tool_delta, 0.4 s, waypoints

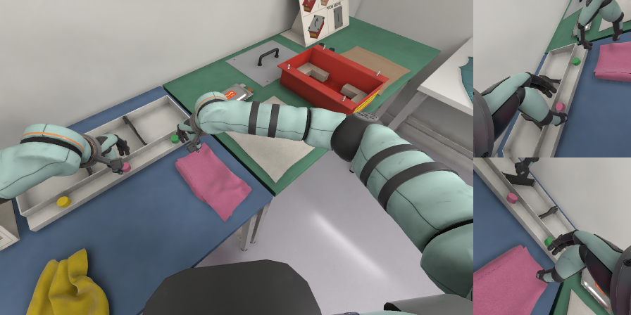R -132 491 391, -4 100 -1, -75 -2 66, 44, tips 13 11 105, 20 68 105, 6 68 105. L -288 443 295, 0 100 1, 13 0 -99, 44, tips 12 -11 104, 20 -67 105, 5 -67 105. Base. Camera 576, 1 82 57, 100 -1 0

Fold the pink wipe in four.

R503516500502496515501t500500500i500500500m500500500 L480512500499499493501t500500500i500500500m500500500 B500500500
